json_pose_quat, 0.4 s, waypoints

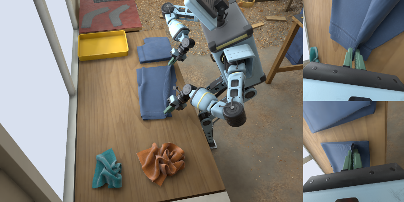R 378 -104 35, 56 5 -83, -83 -6 -56, 4. L 452 343 34, 64 9 -77, -76 -12 -64, 8. Base. Camera 604 1267 1198, -4 -66 -75, -100 6 0
{"right": {"position": [0.378, -0.104, 0.035], "rotation": [0.217, -0.701, 0.651, -0.195], "gripper": 0.004}, "left": {"position": [0.452, 0.343, 0.034], "rotation": [0.258, -0.714, 0.611, -0.224], "gripper": 0.008}, "base": [0.000, 0.000, 0.000]}

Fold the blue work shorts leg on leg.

{"right": {"position": [0.398, -0.105, 0.085], "rotation": [0.183, -0.708, 0.661, -0.167], "gripper": 0.006}, "left": {"position": [0.457, 0.343, 0.049], "rotation": [0.257, -0.711, 0.615, -0.225], "gripper": 0.004}}
